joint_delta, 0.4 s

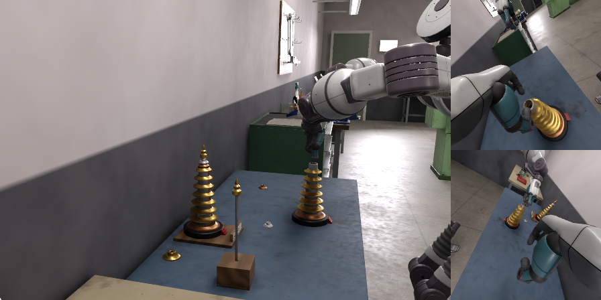R joints 137 82 -114 128 114 -54 -35, 504 -268 327, 1 3 -100, 29 96 3, 23, tips 24 28 133, 25 88 135, 9 54 93. L joints 128 62 -118 124 108 -39 -32, 546 144 241, 0 -3 -100, -16 99 -3, 23, tips 24 -28 133, 25 -89 135, 9 -54 92. Torso joints 484. Base. Camera 464 1707 603, 26 -94 -21, -96 -26 1

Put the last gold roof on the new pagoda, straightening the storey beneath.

R500500500500500500500499t500500500i499500500m500500500 L494498500497497504498500t500500500i500499500m500500500 B500500500
